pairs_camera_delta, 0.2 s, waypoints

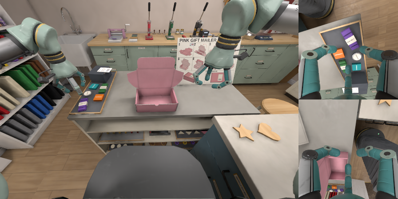R 249 -67 431, 0 70 71, -39 65 -65, 44, tips 0 -30 133, 26 15 133, -26 15 133. L -367 -50 504, 0 71 71, -96 21 -21, 65, tips 0 40 142, 35 -20 143, -35 -20 143. Base. Head 0 45. Camera 1299, 0 -70 -71

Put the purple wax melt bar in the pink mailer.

R: position x=+0 y=+0 z=+0 grip=-1 thumb thumb_x=+0 thumb_y=+0 thumb_z=+0 index index_x=+0 index_y=+0 index_z=+0 middle middle_x=+0 middle_y=+0 middle_z=+0 | L: position x=+1 y=+0 z=+0 grip=+32 thumb thumb_x=+0 thumb_y=+23 thumb_z=+7 index index_x=+19 index_y=-11 index_z=+6 middle middle_x=-19 middle_y=-11 middle_z=+6 | base forward=+0 left=+0 turn_left=+0.0
